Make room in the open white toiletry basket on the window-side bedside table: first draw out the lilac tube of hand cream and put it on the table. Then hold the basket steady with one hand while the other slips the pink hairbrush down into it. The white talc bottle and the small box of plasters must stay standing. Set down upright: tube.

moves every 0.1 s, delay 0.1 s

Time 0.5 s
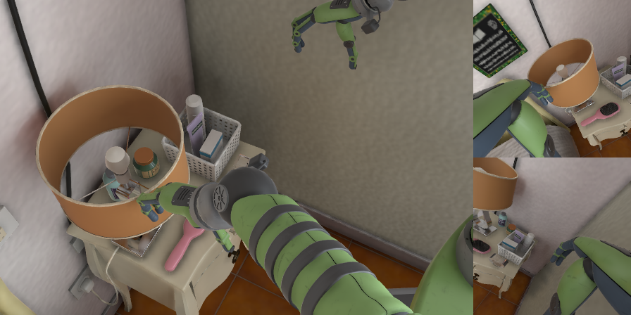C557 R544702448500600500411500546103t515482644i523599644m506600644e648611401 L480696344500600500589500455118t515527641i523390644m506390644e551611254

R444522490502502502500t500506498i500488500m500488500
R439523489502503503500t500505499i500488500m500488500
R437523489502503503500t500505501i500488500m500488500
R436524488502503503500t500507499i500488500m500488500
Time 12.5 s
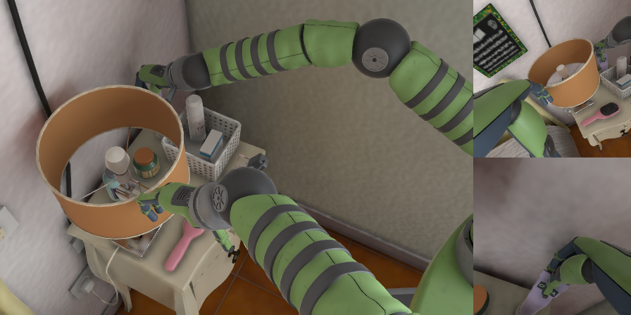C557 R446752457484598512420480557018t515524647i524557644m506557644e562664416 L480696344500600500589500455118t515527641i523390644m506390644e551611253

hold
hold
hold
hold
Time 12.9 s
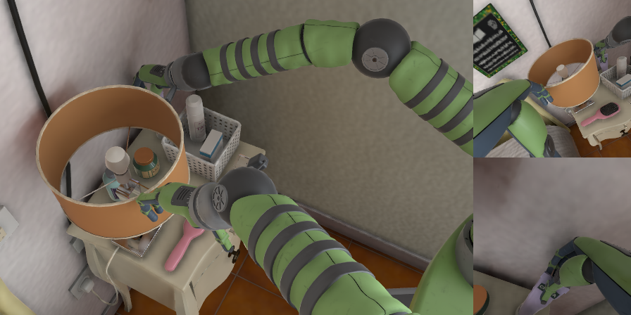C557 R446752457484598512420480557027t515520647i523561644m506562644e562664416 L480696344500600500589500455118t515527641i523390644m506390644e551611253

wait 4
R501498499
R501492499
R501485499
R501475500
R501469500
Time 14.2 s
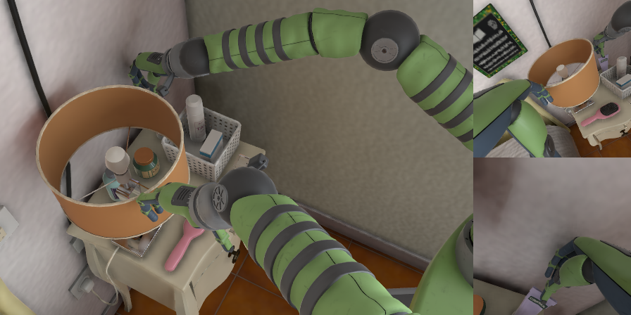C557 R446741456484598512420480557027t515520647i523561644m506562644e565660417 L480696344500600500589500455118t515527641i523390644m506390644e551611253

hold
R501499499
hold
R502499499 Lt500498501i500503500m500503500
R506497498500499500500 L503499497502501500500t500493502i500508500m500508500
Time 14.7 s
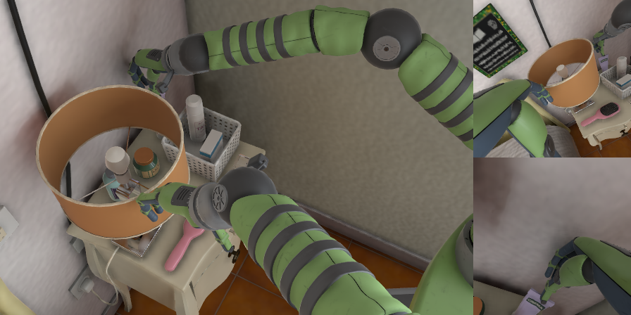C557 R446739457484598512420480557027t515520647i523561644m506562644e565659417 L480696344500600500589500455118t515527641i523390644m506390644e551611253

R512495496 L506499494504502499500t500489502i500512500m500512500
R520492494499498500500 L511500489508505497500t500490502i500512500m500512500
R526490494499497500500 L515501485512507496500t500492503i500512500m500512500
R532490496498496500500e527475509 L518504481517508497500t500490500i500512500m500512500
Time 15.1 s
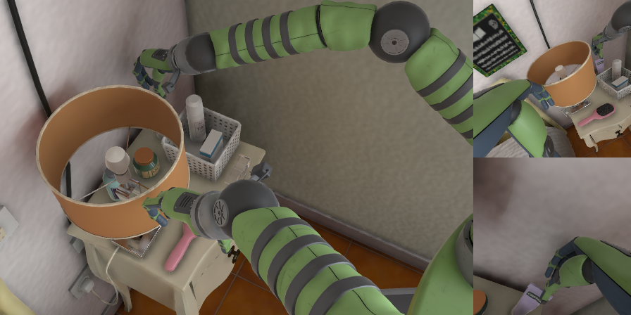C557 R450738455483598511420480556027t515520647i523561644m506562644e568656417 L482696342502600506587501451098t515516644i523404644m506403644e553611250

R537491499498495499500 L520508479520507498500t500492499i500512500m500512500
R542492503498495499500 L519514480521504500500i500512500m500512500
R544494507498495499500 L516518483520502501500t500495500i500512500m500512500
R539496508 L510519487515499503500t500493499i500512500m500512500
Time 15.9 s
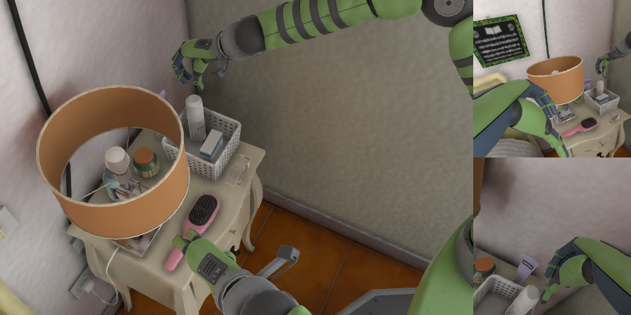C557 R473734458484598506415483549027t515520647i523561644m506562644e587640423 L490705335501592540584521449058t515500645i523428644m506427644e563611236

R527503503498497500500 L499522500501496503500t500492502i499506499m500504499
R532505501498496499500 L497528502499495504500t500498500i500501500m500501500
R535509496497495499500 L494536506496495505500t500495500i500499500
R537513490497494499500 L491543508493495505500t500497500
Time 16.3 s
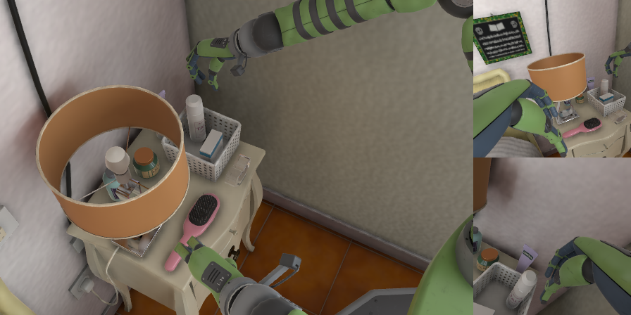C557 R482736459484599504413484546027t515520647i523561644m506562644e593637424 L489713335497591541585524454048t515494646i523431644m506430643e559611239

R532516483497493499500 L488544512491495505500t500494501i500503499m500501499
R523517479497494499500e505492494 L488539513490496504500t499498500i500499500m500499500
R515517477498494499500e500497496 L488534513490497503500i500499500e470509540
R511518476498495499500e504505509 L487533514490497502500
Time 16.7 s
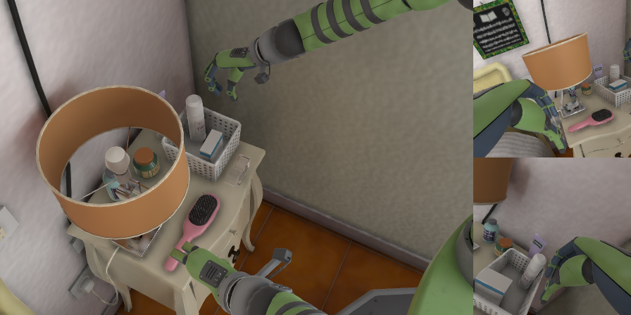C557 R492742452485599499409486539027t515520647i523561644m506562644e598633423 L484729339489595529587523456046t515489646i523429643m506429643e545613255

R510522475497495499500e510514523 L484540518488497501500
R509525476497495499500e511519529 L480547524486498500500
R507525479497495499500e507521526 L477552528485498499500
R506522484498495499500 L476553531486498497500
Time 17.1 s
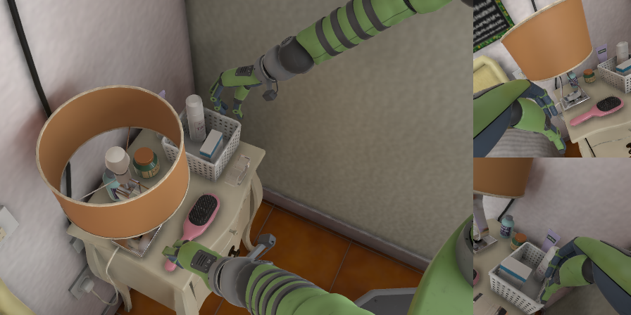C557 R495750444486599495407489534027t515520647i523561644m506562644e601638431 L477745346489598514588516455046t515489646i523429643m506429644e535619275

R504518490 L476551532488498496500
R503515494499498500500 L477549533490499495500
R502509497 L479544531492500494500
L482538529495500494500
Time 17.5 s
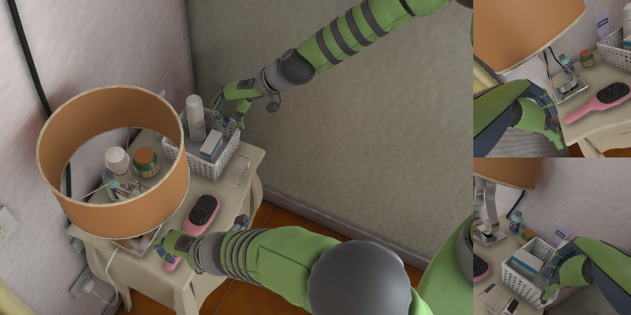C557 R496755442487599494405489531027t515520647i523561644m506562644e602642436 L470761355494600501589506455046t515489646i523429643m506429644e531628295

L486529524498500494500
L490522519500501495500
L494514513
L497508508
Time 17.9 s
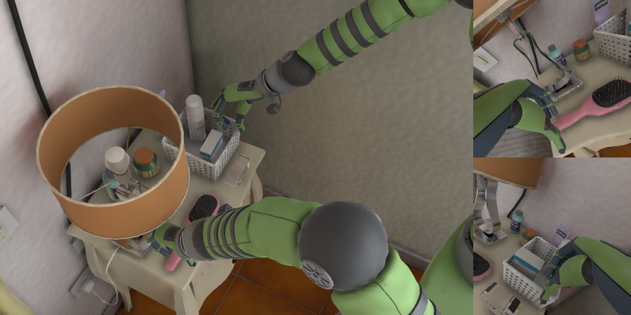C557 R496756441487599493405489531027t515520647i523561644m506562644e603644437 L466772364502600498589497454046t515489646i523429643m506429644e530640314

L499503504500500499500
hold
hold
hold
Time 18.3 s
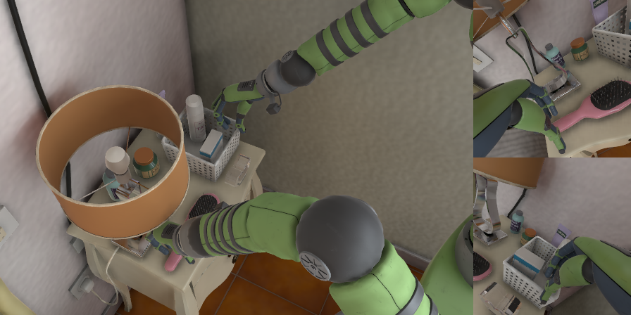C557 R496756441487599493405489531027t515520647i523561644m506562644e603644437 L465773365503600498589496454046t515489646i523429643m506429644e530641316

L500499499
hold
R501499500500501499500 L499501500
R500502500499504497500 L496506502
R499506499498506494500 L493513504
R498512499498508493500e467491471 L491519504501499501500
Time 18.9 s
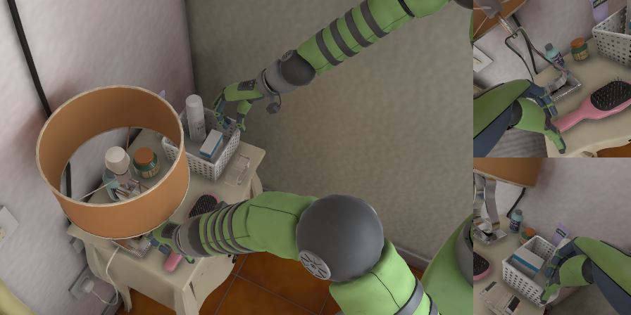C557 R497757442489599493406492533027t515520647i523561644m506562644e599642434 L464775366503600498589496454046t515489646i523429643m506429644e529643317

R497515500498508493500e468496475 L492523503
R499517500e477504488 L494520501
R500516499e486508498 L497515501
R501511499e493508502 L500508500
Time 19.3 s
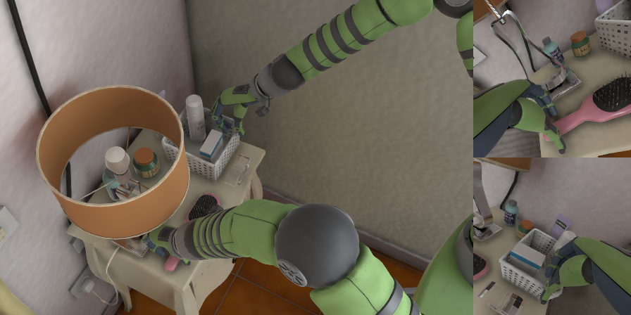C557 R496762442495599491409499541027t515520647i523561644m506562644e592641428 L462781367503600499589497455046t515489646i523429643m506429644e524648316

R501505499500500500500e496505502
Re498502500
hold
Lt501501500
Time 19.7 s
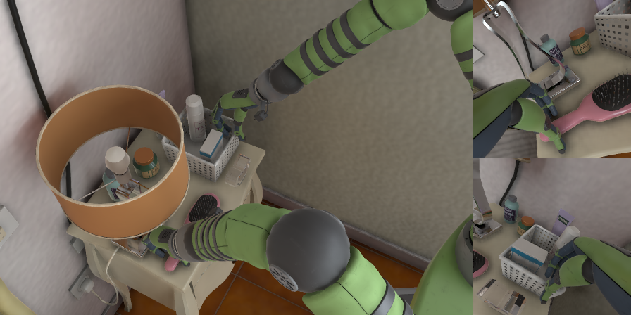C557 R496765442495599491409500541027t515520647i523561644m506562644e590643428 L461783367502600499589498455046t515490646i523429643m506429644e522649315

Li500499501
Rt500501500i500499500m500499500 Lt501500500
Rt500505500i500494500m500495500 Lt500495500i500504500m500505500
Li500505500
Rt500505500i500494500m500494500 Lt500495500m500505500
Rt500505500i500494500m500494500 Lt500495500i500505500m500505500
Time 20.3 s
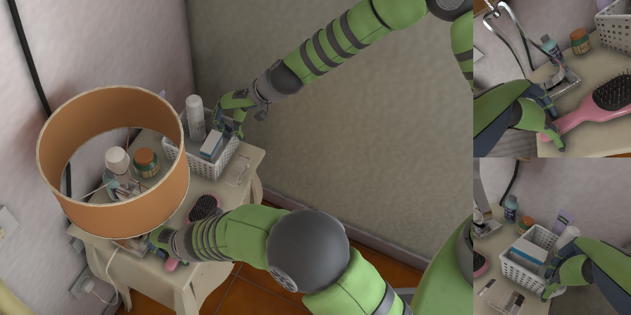C557 R496765442495599491409500541018t515524647i523556644m506557644e590643428 L461783367502600499589498455038t515486646i523433644m506433644e522649315

Rt500505500i500494500m500494500 Lt500495500i500504500m500505500
Rt500504500i500494500m500494500 Lt500495500i500505500m500505500
Rt500499500i500494500m500494500 Lt500495500i500504500m500505500
Ri500499500m500494500 Lt499500500i500504500m500499500
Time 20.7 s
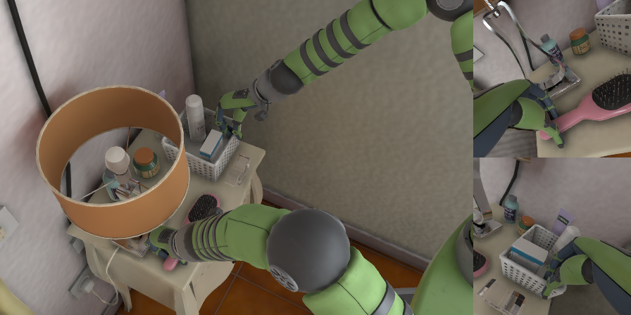C557 R496765442495599491409500541007t515528647i524550645m506550644e590643428 L462783367502600499589497455029t515482647i523437644m506438644e522649315

Rt500502500i499497498m500499499 Lt500492501i500504499m500502499
Rt500508500i498496498 Lt501478500i499511496m500506497
R501499499t500512500i498494497m499499498 Lt502464497i497518492m500511495
Lt503462497i497519492m500512495
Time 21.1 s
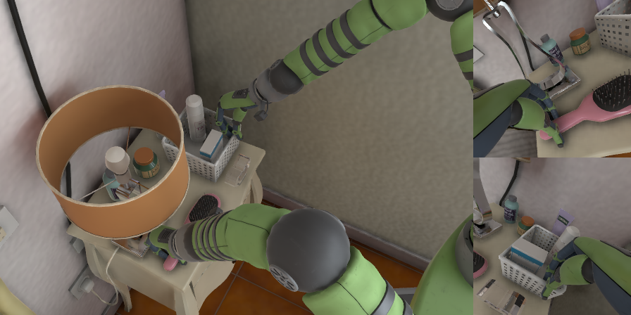C557 R496765442495599491409500541007t515527647i523549644m507549644e590643428 L462783367502600499589497455027t515480647i523439644m506438644e522649315

Ri499493497m500497498 Lt503462497i497521492m499513495
Lm499514495
Lt504464496i497521491
hold
hold
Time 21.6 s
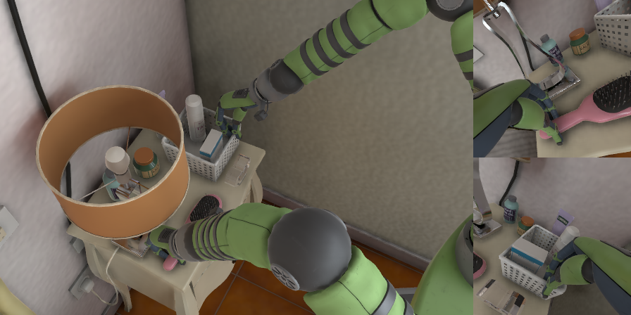C557 R496764442495599491409500541004t515529647i523548644m507548643e590643428 L462783367502600499589497455024t513478647i522439644m506438644e522649316

hold
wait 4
L501496498
L502488497t506463496
L507478495
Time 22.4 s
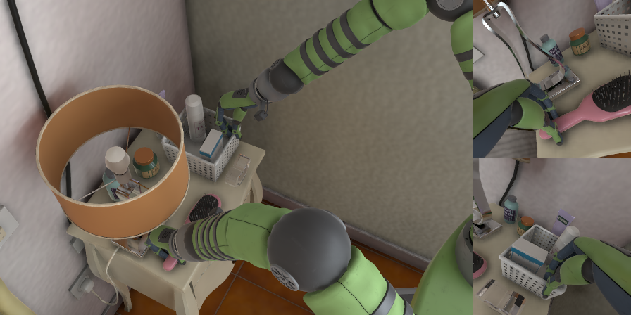C557 R496764442495599491409500541004t515529647i523548644m507548643e590643428 L462783367502600499589497455024t514477647i522439644m506438644e523648315

L514469492
L518469491
L517474490
L512484493
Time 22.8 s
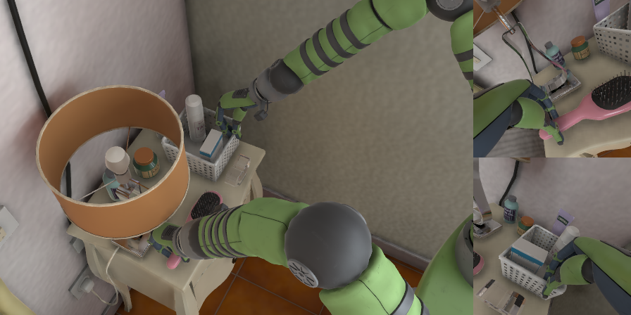C557 R496764442495599491409500541004t515529647i523548644m507548643e590643428 L466773365502600499589498455024t515478647i522439644m506439644e530640313

hold
L503497498
hold
Rt502509499m499498499 L501499499
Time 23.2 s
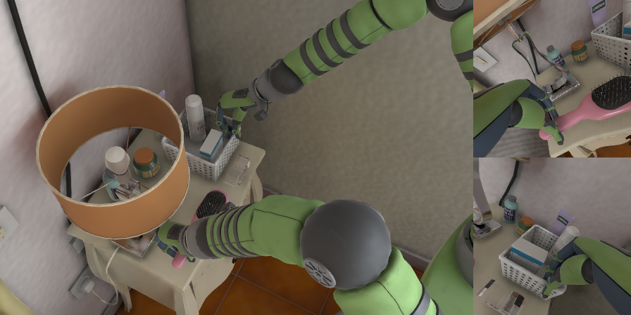C557 R496764442495599491409500541004t515529647i523548644m507548643e590643428 L468771364502600499589497455024t515478647i522439644m506439644e531638313

Lt503464496
hold
hold
R501500498 L501499498
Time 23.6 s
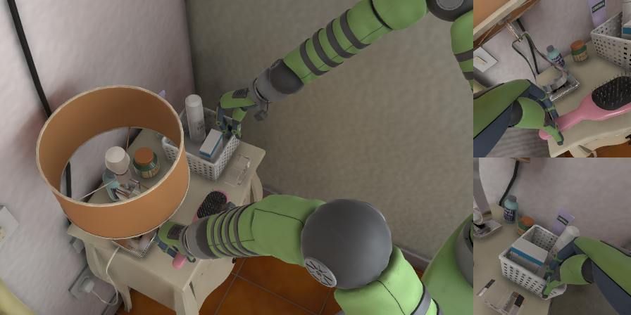C557 R496764442495599491409500541005t515529646i523548644m506549643e590643428 L468771363502600499589497455024t515478647i522439644m506439644e531638313

hold
hold
R501500498
hold
hold
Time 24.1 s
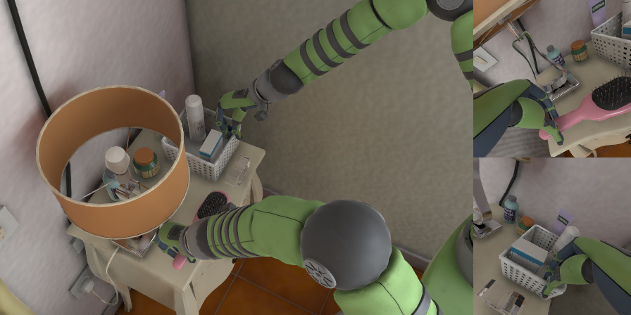C557 R496765442495599491409499541005t515529646i523549644m506549643e590643429 L468771363502600499589497455024t515478647i522439644m506439644e531638312

L505496502499503502500
L510492506498506505500
Rt500509500m500499500 L517486511497510510500e506492495
L522483515496512513500e509490495
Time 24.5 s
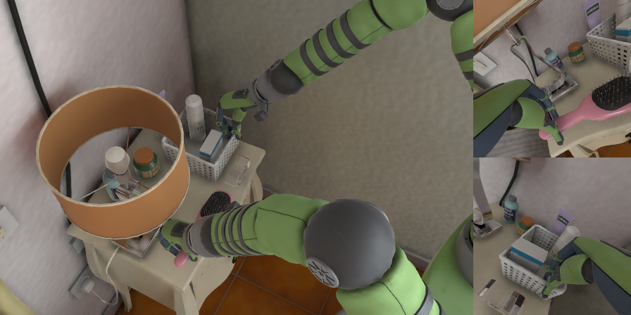C557 R496765442495599491409500541005t515529646i523549644m506549643e591643429 L471769365497600496586501450024t515478647i522439644m506439644e533636312

L524479518496514515500e515489499
L525477521495515516500e521489505
L525475522495515516500
L523474524495515517500
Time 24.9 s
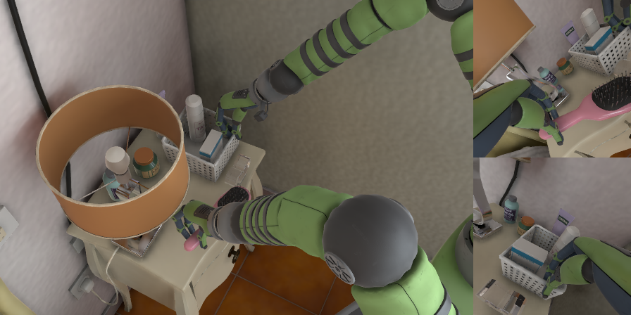C557 R496765442495599491409500541005t515529646i524549644m506549644e590643428 L477762371480598493577511437024t515478647i522439644m506439644e537633311

L521472525495515517500
L519469528495515517500
L516467530495515517500
L513465532495515517500
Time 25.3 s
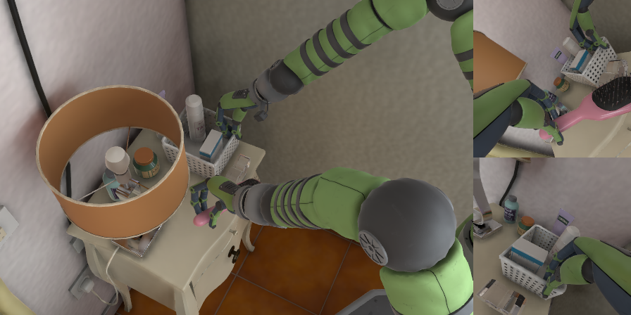C557 R496765442495599491409500541005t515529646i524549644m506549644e590643429 L483752380459591493561521423024t515478647i522439644m506439644e547629314

L510463533495514517500
L507461535495514517500
L503460537495514517500
L499459538495514517500
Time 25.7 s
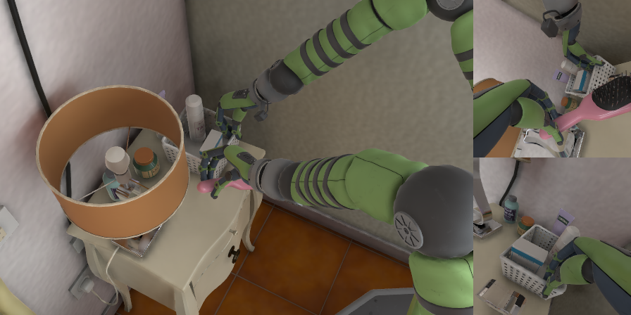C557 R496765442495599491409500541005t515529647i524549644m506549644e590643429 L485737394438579497539527412024t515478647i522439644m506439644e559626318

L494459537495514518500
L490459536495514518500
L486461535495514518500
L483463534496514517500
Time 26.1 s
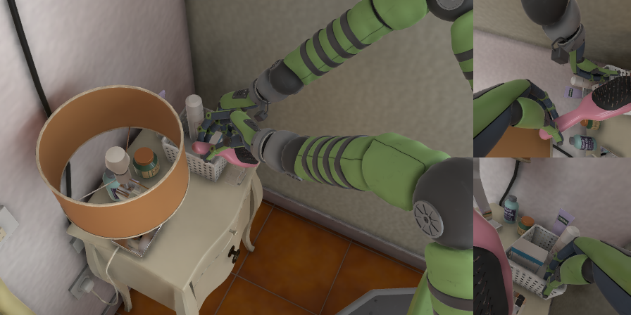C557 R496765442495599491409499541005t515529647i524549644m506549644e590643429 L481723408423564503518526405024t515478647i522439644m506439644e563627320

L482468532496515517500
L480472530496515518500
L481478529496514518500t502464496
L481482528496514518500
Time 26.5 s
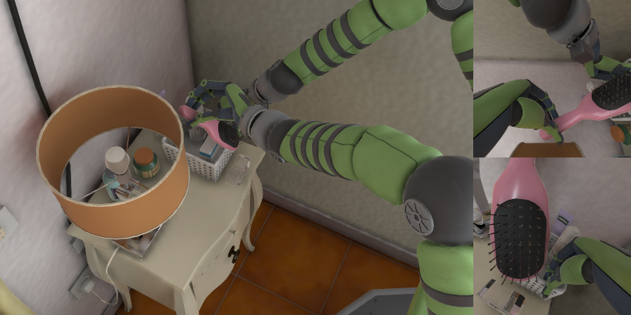C557 R496765442495599491409499541005t515529647i524549644m506549644e590643429 L474712420413547515496522403024t514478647i522439644m506439644e559630322

L482488526497514518500
L482493524497514518500
L484497524497514518500
L485501524497514518500
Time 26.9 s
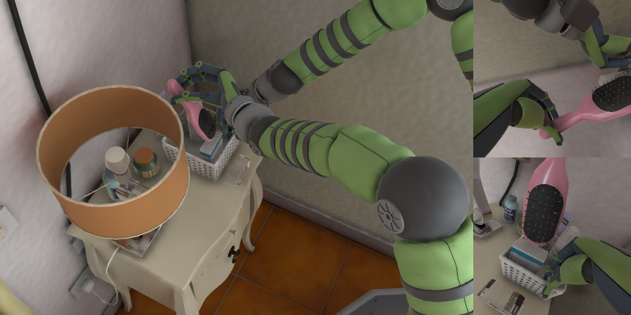C557 R496765442495599491409499541005t515529647i524549644m506549644e590643429 L467708430408528528476515404024t513478647i522439644m506438644e552635326

L486506522497514518500
L487511520497513517500
L491514515498510513500
L495514509499507509500
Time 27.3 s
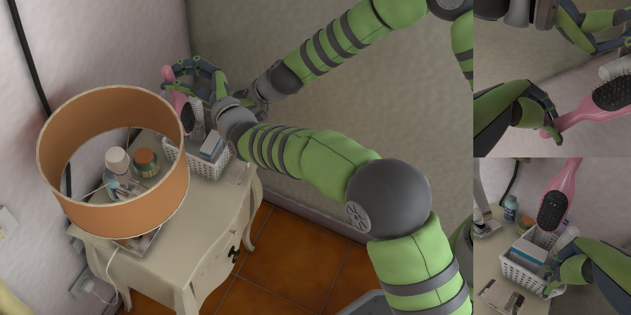C557 R496765442495599491409499541005t515529647i524549644m506549644e591643429 L463710438409513540461506408024t513478647i522439644m506438644e547642329

L498509503t505464497i498521492
L500504500500502502500
L500500499
hold
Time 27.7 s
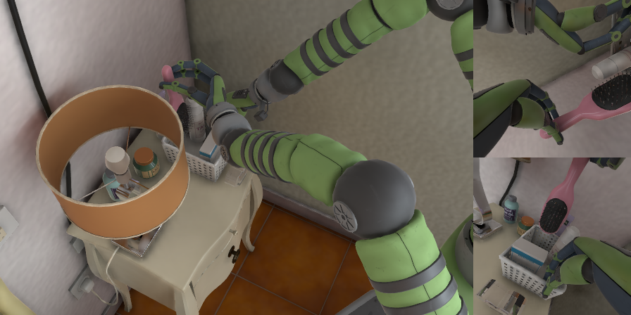C557 R496765442495599491409499541005t515529647i524549644m506549644e591643429 L462713440410508544456503410024t515477647i523439644m506438644e544646331

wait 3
L500498498
L500497498
hold
hold
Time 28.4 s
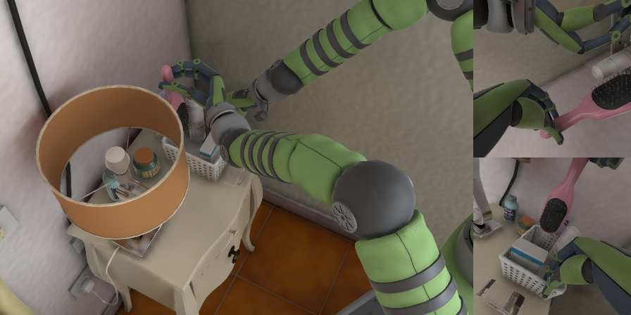C557 R496765442495599491409499541005t515529647i524549644m506549644e590643429 L462712439410508544456503410024t515477648i523438644m506438644e544646331

hold
L500505499500499501500
L500513499500498501500
L500523500501496501500
L499529500501495502500
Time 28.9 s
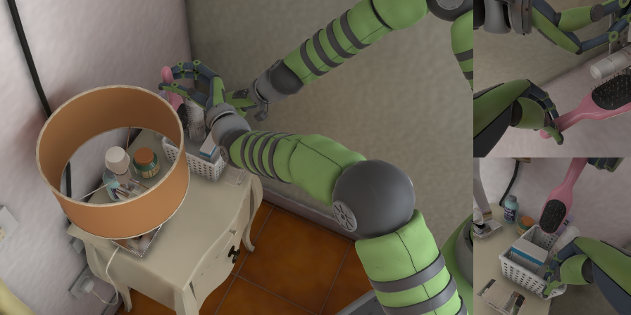C557 R496765442495599491409499541005t515529647i524549644m506549644e591643429 L462715439410507543458502409024t515477648i523438644m506438644e544649334

L498533500501495501500
L497533499501497500500
L496530498501498498500
L495527498
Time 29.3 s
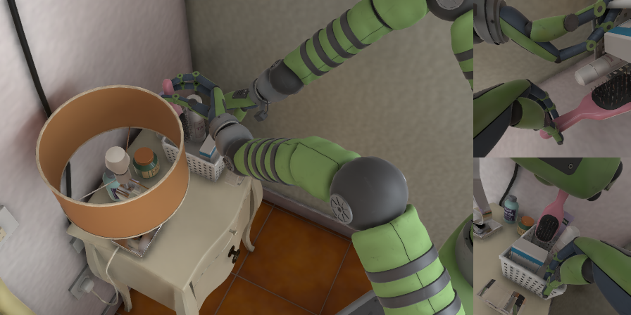C557 R496765442495599491409499541005t515529647i524549644m506549644e591643429 L461725440408506538462503408024t515477648i523438644m506438644e544655338

L493523498501500498500e486518503
L493520498501500498500
L493516498501500497500
L494512498
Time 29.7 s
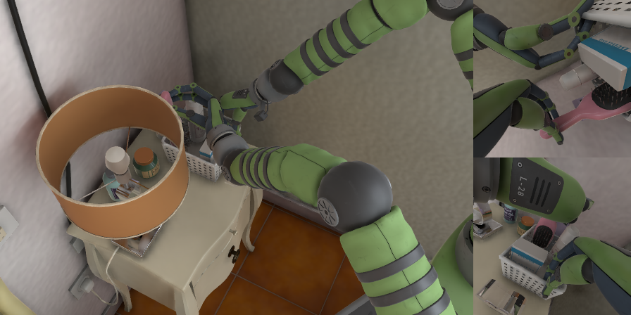C557 R496765442495599491409499541005t515529647i524549644m506549644e591643429 L459734439408508538463505407024t515477648i523438644m506438644e540661340

L495509499
L495507499501501499500
L497504499
hold
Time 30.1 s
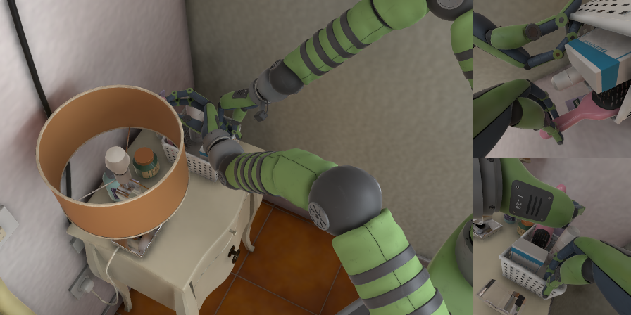C557 R496765442495599491409499541005t515529647i524549644m506549644e591643429 L456739439408510538462506408024t515477648i523438644m506438644e537665340

L501499499500500500500
hold
Rt499509499
Lt503473498i498516494m500511496
Lt501491500i499506498m500504499
Lt500501500i500499500m500499500
Lt500501500
Lt500501500i500498500m500498500
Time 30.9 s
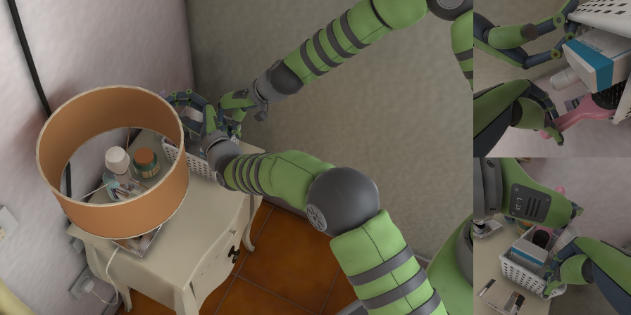C557 R496765442495599491409499541005t514529646i524549644m506549644e591643429 L456739439408510538462506408026t515479647i523438644m506438645e538665340

Lt500501501i500498500m500498500
Lt500506500i500494500m500493500
Lt500510499i500492500m500492499
Lt500508498i500494499m500494499
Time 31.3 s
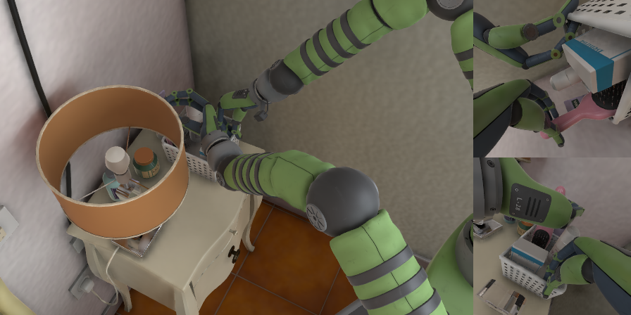C557 R496765442495599491409499541005t514529646i524549644m506549644e591643429 L456739439408510538462506408033t515481648i523434644m506434645e538665340

Lm500498499
hold
hold
Lt500501500
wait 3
Rt501508500
L506497496
L513494493
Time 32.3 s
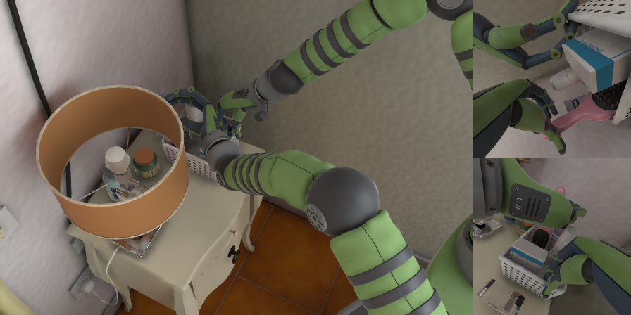C557 R496765442495599491409499541005t514529646i524549644m506549644e591643429 L456739439408510538462506408047t515490646i523428643m506428644e538665340

L522490489
L527488485
L530486481
L530484479
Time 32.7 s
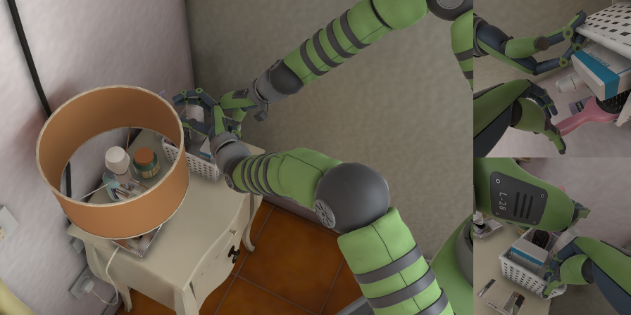C557 R496765442495599491409500541005t515529646i524549644m506549644e591643429 L464736436408510538462507408047t515490646i523428643m506428644e542657338

L524486481
L517489485
L509493491
hold
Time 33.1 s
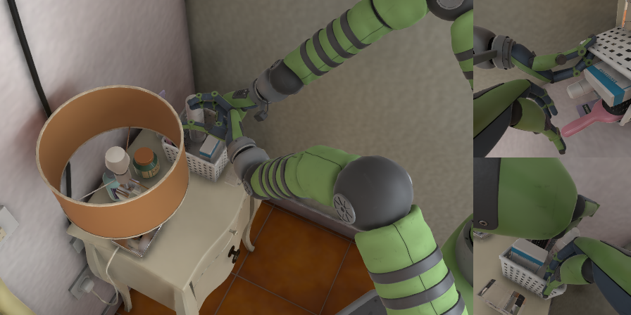C557 R496765442495599491409500541005t515529646i524549644m506549644e590643429 L471732430408510538462506408047t515490646i523428643m506428644e546650336

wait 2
Rt500507500i498494498
Rt500502500i499498499m500499500
Rt500499500i500501500m500501500
Rt500499500m500502500
Rt500498500i500502500m500502500
Rt500497500i500502500m500503500
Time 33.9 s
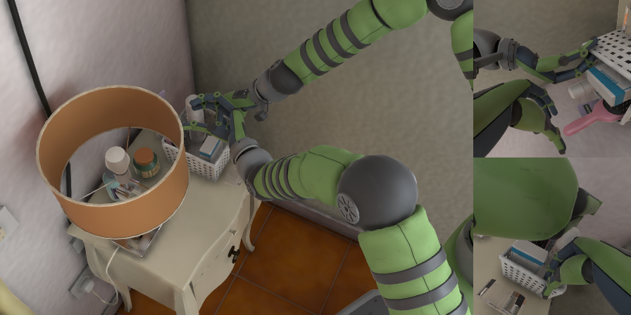C557 R496765442495599491409500541009t515527646i523551644m506551644e590643429 L472732429408510538462506408047t515490646i523428643m506428644e546650336

Rt500494500i500507499m500507500
Rt500490500i500512499m500511500
Rt500493500i500510500 L501499499
Rt500497500
Ri500501500
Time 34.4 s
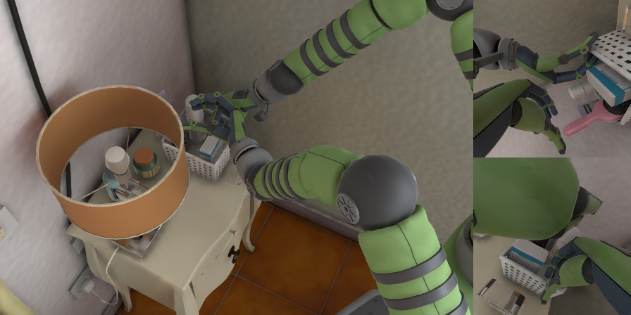C557 R496765442495599491409500541029t514518647i523562644m506562644e590643429 L472732429408510538462506408047t515490646i523428643m506428644e546650336

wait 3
R501498499
R501492499e499496494
R502485499e503492493
R509477497e513487496
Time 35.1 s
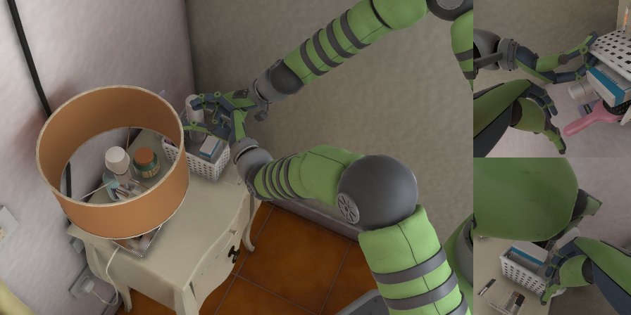C557 R496764442496599491409500541029t515519647i523562644m506562644e590642428 L472732429408510538462506408047t515490646i523428643m506428644e546650336

R517473496
R527475496
R532480495
R530486495
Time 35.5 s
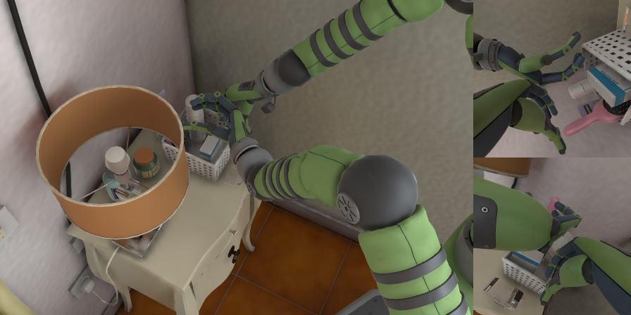C557 R502755441495599491409499541029t515519647i523562644m506562644e599634426 L472732429408510538462506408047t515490646i523428643m506428644e546650336

R523491496
R513495497
hold
hold
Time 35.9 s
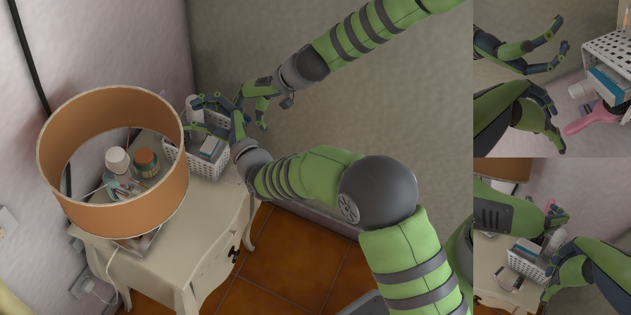C557 R509752440495599491409499541029t515519647i523562644m506562644e604631425 L472732429408510538462506408047t515490646i523428643m506428644e546650336

hold
hold
hold
hold
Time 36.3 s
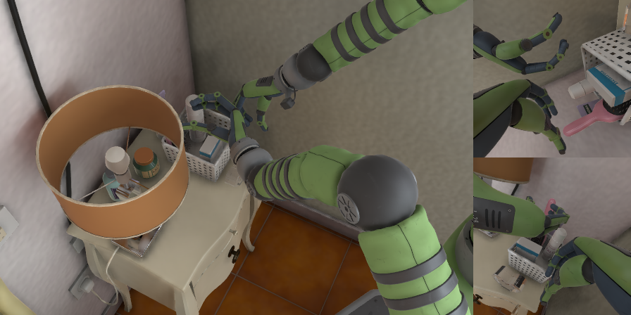C557 R510752440495599491409500541029t515519647i523562644m506562644e604631425 L472732429408510538462506408047t515490646i523428643m506428644e546650336

hold
hold
R501499499
hold
